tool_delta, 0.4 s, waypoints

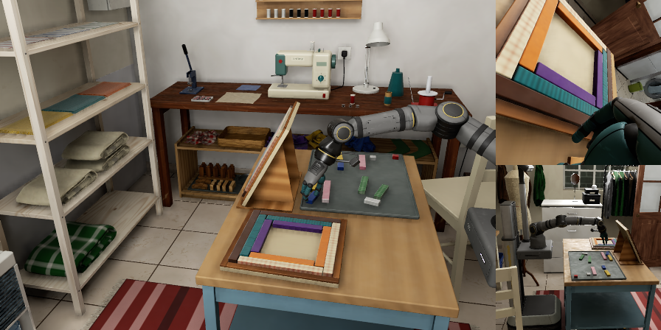R 176 633 1191, -4 96 28, -76 16 -63, 17, tips 13 19 104, 13 60 105, 6 37 62. Base. Camera 702, -1 40 92, 100 3 0

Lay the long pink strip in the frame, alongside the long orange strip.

R471423522499521554501t500500500i500500500m500500500 B500500500
